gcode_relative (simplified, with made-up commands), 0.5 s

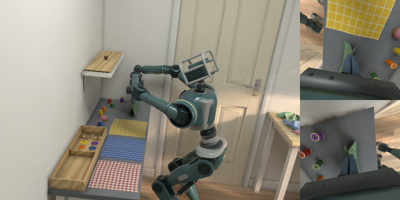R 606 -187 901, 0 0 -100, -91 -41 0, 2. L 529 -13 902, 1 0 -100, 91 41 1, 2. Base. Camera -503 1816 1752, 41 -84 -36, -88 -47 9

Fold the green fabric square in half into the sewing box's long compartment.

T1 G91 G1 X-1.2 Y-0.7 Z40.2 A0.0 B0.0 C0.0 S0.0
T2 G91 G1 X-1.4 Y-0.5 Z40.0 A0.0 B0.0 C0.0 S4.9
